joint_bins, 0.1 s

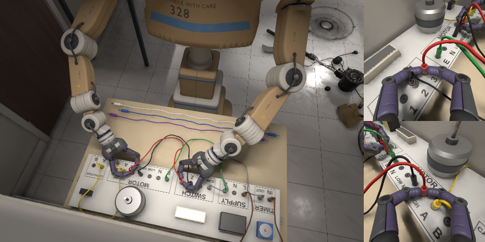R joints 60 27 -84 52 -19 13 151, 602 -157 54, 54 62 -57, 75 -66 -1, 7, tips 0 -13 129, 0 11 131. L joints 57 11 -72 47 -26 -2 142, 599 30 60, 52 -61 -60, -77 -64 -2, 6, tips 0 12 131, 0 -11 132. Torso joints 583. Base. Camera 764 99 890, -44 -12 -89, -20 98 -4

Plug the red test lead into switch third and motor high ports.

128 128 128 128 128 128 128 0 128 128 128 128 128 128 127 127 128 125 129 130 127 0 128 127 127 128 130 126 128 128 128 128
